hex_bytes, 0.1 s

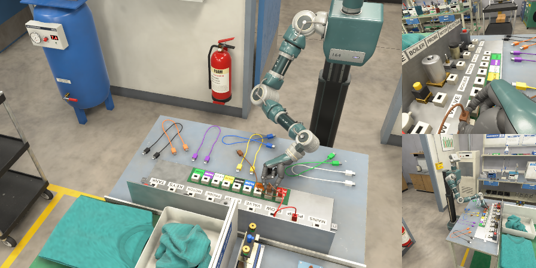R 204 1141 917, -21 74 -64, -94 3 34, 4, tips 17 34 124, 16 62 125, 7 45 63, -10 43 56, -22 42 51. Base. Camera 2003, -4 68 73, 100 5 0

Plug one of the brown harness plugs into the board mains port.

8157FB7E5800800800FFF800800800800800800800800800800800800800800800800800800
